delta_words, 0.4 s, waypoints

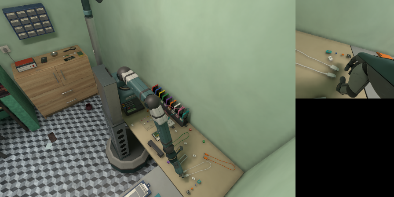R 266 1212 401, 33 94 7, 21 0 -98, 11, tips 18 28 106, 18 66 108, 7 44 74. Base. Camera 1249, 1 73 69, 100 -1 0

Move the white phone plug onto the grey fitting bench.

R right 38 down 32 away 15 tipnear 3 ccw 15 tipleft 9 close 1t500500500i500500500m500500500 B500500500
